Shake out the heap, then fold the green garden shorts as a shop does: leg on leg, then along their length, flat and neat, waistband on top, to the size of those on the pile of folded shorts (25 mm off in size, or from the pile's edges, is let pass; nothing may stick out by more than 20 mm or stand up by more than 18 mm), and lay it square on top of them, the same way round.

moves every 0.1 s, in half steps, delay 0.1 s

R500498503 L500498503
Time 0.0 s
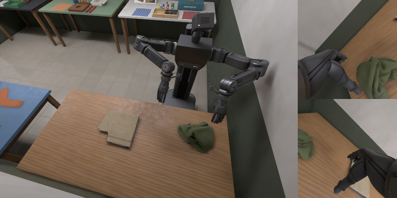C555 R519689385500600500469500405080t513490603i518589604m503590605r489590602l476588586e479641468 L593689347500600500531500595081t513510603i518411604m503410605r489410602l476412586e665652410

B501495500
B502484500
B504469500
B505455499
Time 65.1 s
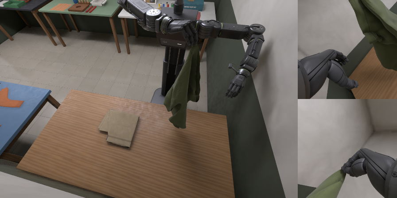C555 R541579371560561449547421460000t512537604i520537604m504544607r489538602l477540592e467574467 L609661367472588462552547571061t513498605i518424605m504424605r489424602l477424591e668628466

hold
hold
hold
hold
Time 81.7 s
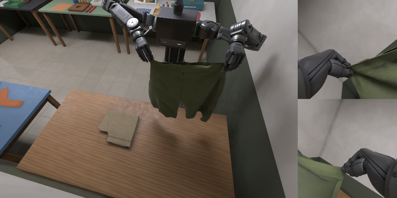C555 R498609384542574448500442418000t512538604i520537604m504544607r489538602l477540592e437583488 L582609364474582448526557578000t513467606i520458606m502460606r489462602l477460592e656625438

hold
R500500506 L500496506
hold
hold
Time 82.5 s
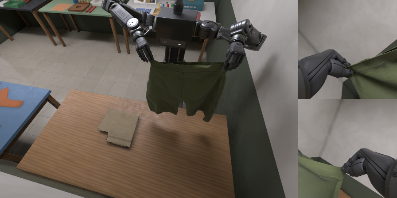C555 R498609384542574448500442418000t512538604i520537604m504544607r489538602l477540592e436584488 L582609365474582448526557578000t513467606i520458606m502460606r489462602l477460592e656625439

hold
hold
hold
hold
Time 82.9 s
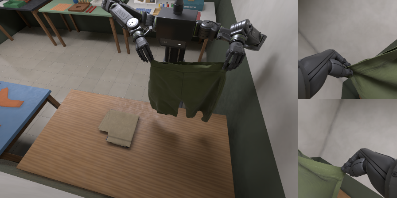C555 R498609384542574448500442418000t512538604i520537604m504544607r489538602l477540592e436584488 L582609365474582448526557578000t513467606i520458606m502460606r489462602l477460592e656625439

hold
hold
hold
hold
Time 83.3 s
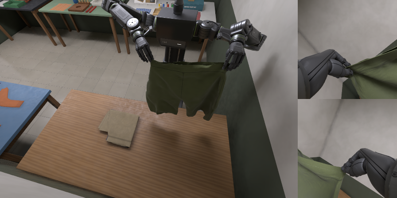C555 R498609384542574448500442418000t512538604i520537604m504544607r489538602l477540592e436584488 L582609365474582448526557578000t513467606i520458606m502460606r489462602l477460592e656625439

hold
hold
hold
hold
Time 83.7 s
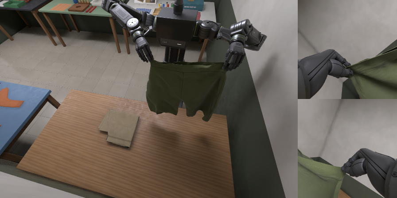C555 R498609384542574448500442418000t512538604i520537604m504544607r489538602l477540592e436584488 L582609365474582448526557578000t513467606i520458606m502460606r489462602l477460592e656625439

hold
hold
hold
hold
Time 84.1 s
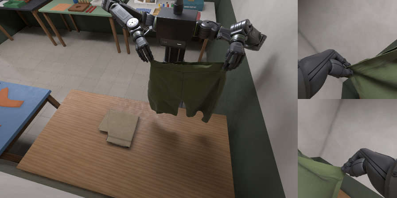C555 R498609384542574448500442418000t512538604i520537604m504544607r489538602l477540592e436584488 L582609365474582448526557578000t513467606i520458606m502460606r489462602l477460592e656625439

hold
hold
hold
hold
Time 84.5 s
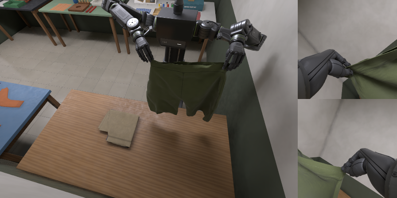C555 R498609384542574448500442418000t512538604i520537604m504544607r489538602l477540592e436584488 L582609365474582448526557578000t513467606i520458606m502460606r489462602l477460592e656625439

hold
hold
hold
hold
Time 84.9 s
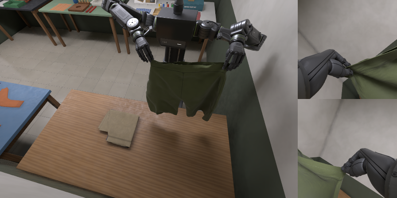C555 R498609384542574448500442418000t512538604i520537604m504544607r489538602l477540592e436584488 L582609365474582448526557578000t513467606i520458606m502460606r489462602l477460592e656625439

hold
hold
hold
hold
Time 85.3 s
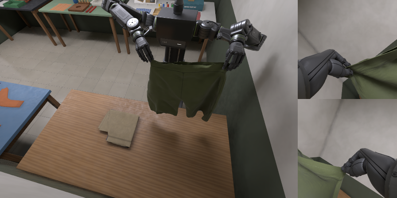C555 R498609384542574448500442418000t512538604i520537604m504544607r489538602l477540592e436584488 L582609365474582448526557578000t513467606i520458606m502460606r489462602l477460592e656625439

hold
hold
hold
hold
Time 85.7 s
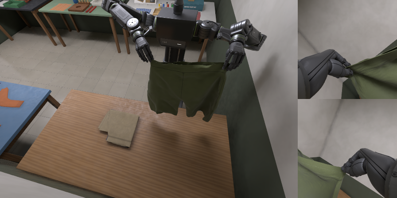C555 R498609384542574448500442418000t512538604i520537604m504544607r489538602l477540592e436584488 L582609365474582448526557578000t513467606i520458606m502460606r489462602l477460592e656625439

hold
hold
hold
hold
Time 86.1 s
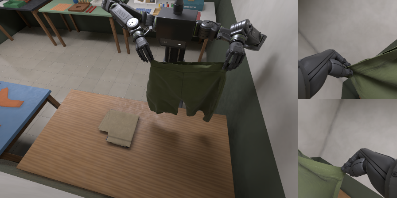C555 R498609384542574448500442418000t512538604i520537604m504544607r489538602l477540592e436584488 L582609365474582448526557578000t513467606i520458606m502460606r489462602l477460592e656625439

hold
hold
hold
hold
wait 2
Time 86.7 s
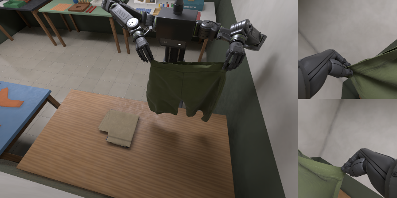C555 R498609384542574448500442418000t512538604i520537604m504544607r489538602l477540592e436584488 L582609365474582448526557578000t513467606i520458606m502460606r489462602l477460592e656625439

hold
hold
hold
hold
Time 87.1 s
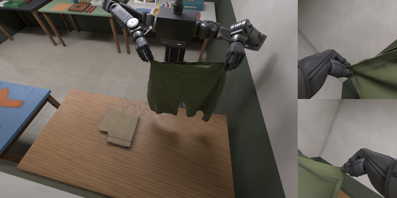C555 R498609384542574448500442418000t512538604i520537604m504544607r489538602l477540592e436584488 L582609365474582448526557578000t513467606i520458606m502460606r489462602l477460592e656625439

hold
hold
hold
hold
hold
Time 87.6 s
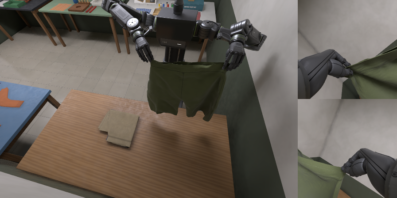C555 R498609384542574448500442418000t512538604i520537604m504544607r489538602l477540592e436584488 L582609365474582448526557578000t513467606i520458606m502460606r489462602l477460592e656625439

hold
hold
hold
hold
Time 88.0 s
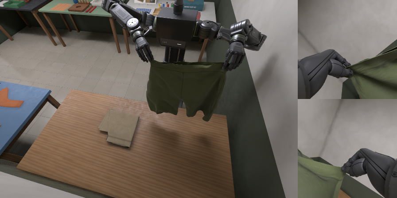C555 R498609384542574448500442418000t512538604i520537604m504544607r489538602l477540592e436584488 L582609365474582448526557578000t513467606i520458606m502460606r489462602l477460592e656625439

R493470495 L500468494
R488444486 L501442483
R486432472500500500500e565426507 L498430470
R487438464e582422497 L493440461
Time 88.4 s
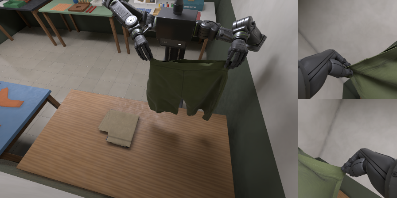C555 R497604383543574448500443418000t512538604i520537604m504544607r489538602l477540592e439580489 L582603363474582448526557578000t513467606i520458606m502460606r489462602l477460592e654625436

R487444455497502500500e540474476 L490450455
R487452458497502500500 L489460457
R491488484e487524479 L494490484
R495534518502498499500e482518500 L497530518
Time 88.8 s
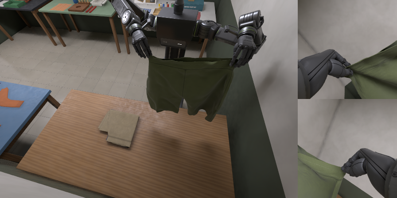C555 R495595374542574448500442418000t512538604i520537604m504544607r489538602l477540592e446575486 L581595355474582449526557578000t513467606i520458606m502460606r489462602l477460592e646622428

R504564547e451546508 L507560547
R514572562e425582502 L514570559
R514574562e421596498 L514574559
R509576556e438588499 L511578555
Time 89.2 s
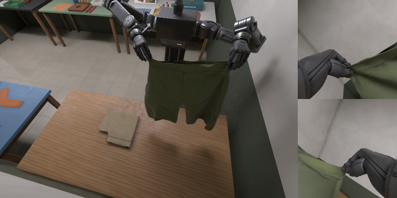C555 R496605381543574448500443418000t512538604i520537604m504544607r489538602l477540592e439581487 L583605361474581448525558578000t513467606i520458606m502460606r489462602l477460592e652625434

R506560540e460560500 L506562540
R498506504500500500500e499504498 L498504507
R492446470e539444496 L492442470
R487404445e574404494 L487400445
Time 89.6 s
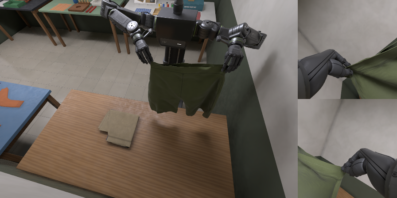C555 R497611385543574448500443418000t512538604i520537604m504544607r489538602l477540592e433589487 L583610365474581448526558578000t513467606i520458606m502460606r489462602l477460592e657626440

R485398444e576412492 L487402442
R494454481e530466498 L494458481
R504524526e467542499 L502526527
R510578563e430588502 L510578563
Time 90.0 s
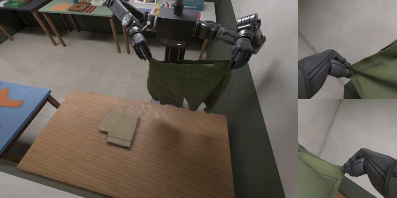C555 R496602379543575449500443418000t512538604i520537604m504544607r489538602l477540592e440581487 L582602358474582449526557578000t513467606i520458606m502460606r489462602l477460592e651624432

R510596576 L513598579
R508580564 L511582565
R499506508 L499506508
R490436458 L490436458
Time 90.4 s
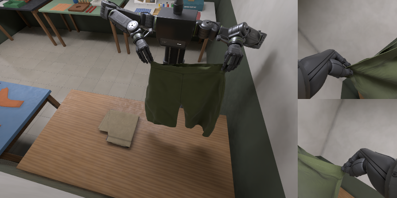C555 R497614389543574448500443418000t512538604i520537604m504544607r489538602l477540592e430594487 L584614368474581448525558577000t513467606i520458606m502460606r489462602l477460592e659626444

R493436458 L491438460
R498480489 L498484491
R502508517 L502512517
R500506524
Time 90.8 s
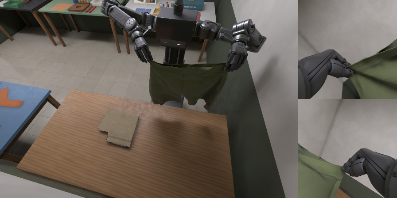C555 R497609383543574449500443418000t512538604i520537604m504544607r489538602l477540592e433589487 L583608363474582449526557578000t513467606i520458606m502460606r489462602l477460592e656626438

hold
hold
R499502498 L499502498
hold
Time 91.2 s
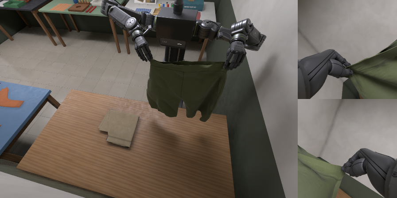C555 R497609385543574448500443418000t512538604i520537604m504544607r489538602l477540592e433589487 L583608365474582448526557578000t513467606i520458606m502460606r489462602l477460592e656626439

hold
hold
hold
hold
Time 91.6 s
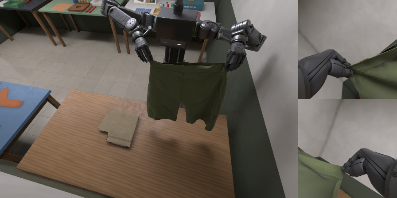C555 R497609384543574448500443418000t512538604i520537604m504544607r489538602l477540592e433589487 L583609364474582448526557578000t513467606i520458606m502460606r489462602l477460592e656626439

R498496507 L500496506
hold
hold
hold
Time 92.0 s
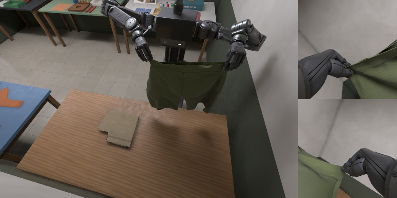C555 R497608385543574448500443418000t512538604i520537604m504544607r489538602l477540592e433589487 L583609365474582448526557578000t513467606i520458606m502460606r489462602l477460592e656626439

hold
hold
hold
hold
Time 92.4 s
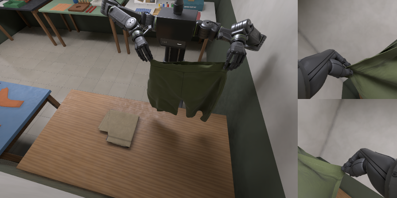C555 R497608385543574448500443418000t512538604i520537604m504544607r489538602l477540592e433589487 L583608365474582448526557578000t513467606i520458606m502460606r489462602l477460592e656626439

hold
hold
hold
hold
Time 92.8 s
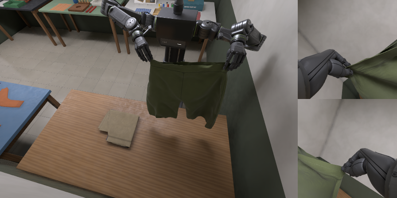C555 R497608385543574448500443418000t512538604i520537604m504544607r489538602l477540592e433589487 L583608365474582448526557578000t513467606i520458606m502460606r489462602l477460592e656626439

hold
hold
hold
hold
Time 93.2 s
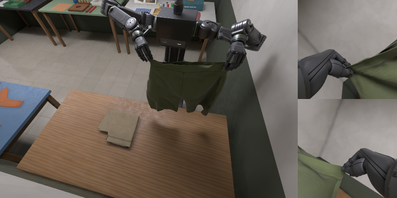C555 R497608385543574448500443418000t512538604i520537604m504544607r489538602l477540592e433589487 L583608365474582448526557578000t513467606i520458606m502460606r489462602l477460592e656626439

hold
hold
hold
hold
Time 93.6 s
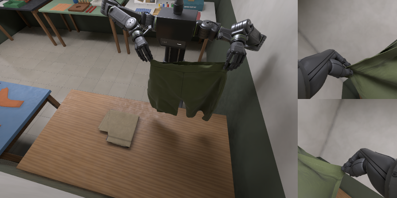C555 R497608385543574448500443418000t512538604i520537604m504544607r489538602l477540592e433589487 L583608365474582448526557578000t513467606i520458606m502460606r489462602l477460592e656626439

hold
hold
hold
hold
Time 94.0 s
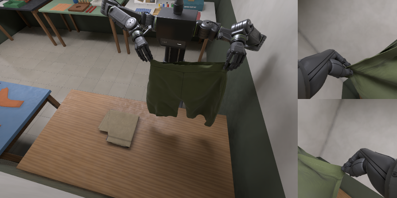C555 R497608385543574448500443418000t512538604i520537604m504544607r489538602l477540592e433589487 L583608365474582448526557578000t513467606i520458606m502460606r489462602l477460592e656626439

hold
hold
hold
hold
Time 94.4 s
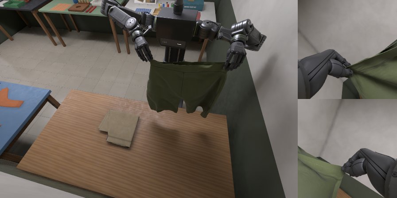C555 R497608385543574448500443418000t512538604i520537604m504544607r489538602l477540592e433589487 L583608365474582448526557578000t513467606i520458606m502460606r489462602l477460592e656626439

hold
hold
hold
hold
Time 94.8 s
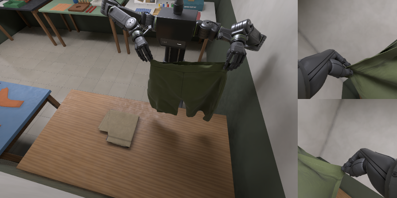C555 R497608385543574448500443418000t512538604i520537604m504544607r489538602l477540592e433589487 L583608365474582448526557578000t513467606i520458606m502460606r489462602l477460592e656626439

hold
hold
hold
hold
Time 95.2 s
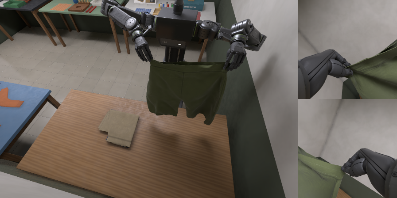C555 R497608385543574448500443418000t512538604i520537604m504544607r489538602l477540592e433589487 L583608365474582448526557578000t513467606i520458606m502460606r489462602l477460592e656626439

hold
hold
hold
hold
